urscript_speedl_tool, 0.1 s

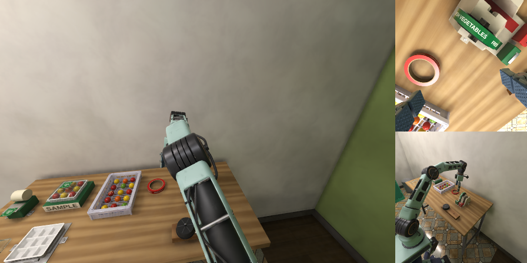R -129 495 594, -14 98 -11, 86 6 -50, 126. Base. Camera 1508, 0 41 91, 100 0 0

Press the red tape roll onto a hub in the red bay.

speedl(in_tool([0.006, -0.070, 0.030, -0.05, 0.43, -0.60]), a=5)
rq_move(23)
set_base([0.000, 0.000, 0.00])
